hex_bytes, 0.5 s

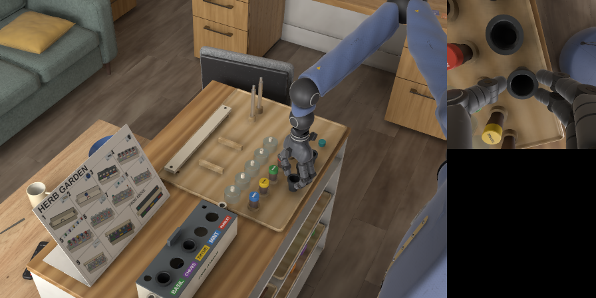R 245 1340 1295, 1 100 0, 61 0 -79, 40, tips 0 -33 177, 15 30 178, -15 31 178. Base. Camera 1407, 0 68 73, 100 0 0

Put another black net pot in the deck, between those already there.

7BC7FA64B800800800D7C80089A7DD8007C87E78007CB7E6800800800
